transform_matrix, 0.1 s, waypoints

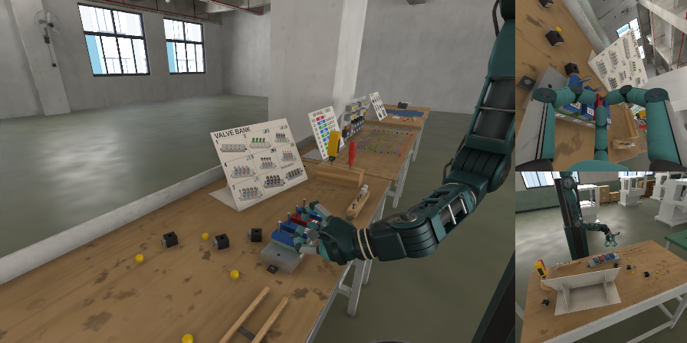R 415 204 130, 89 -43 -17, -29 -81 51, 18, tips 0 -17 136, 15 8 136, -15 9 136. Base. Camera 224 733 493, 49 -79 -38, -85 -53 1
matrix: 0.360 -0.294 0.886 0.415 0.398 -0.810 -0.431 0.204 0.844 0.508 -0.174 0.130; gripper: 0.018; thumb: 0.000 -0.017 0.136; index: 0.015 0.008 0.136; middle: -0.015 0.009 0.136
base: 0.000 0.000 0.000

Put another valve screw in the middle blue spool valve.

matrix: 0.359 -0.295 0.886 0.415 0.398 -0.810 -0.431 0.204 0.844 0.507 -0.174 0.130; gripper: 0.125; thumb: 0.000 -0.074 0.154; index: 0.068 0.040 0.154; middle: -0.068 0.039 0.154
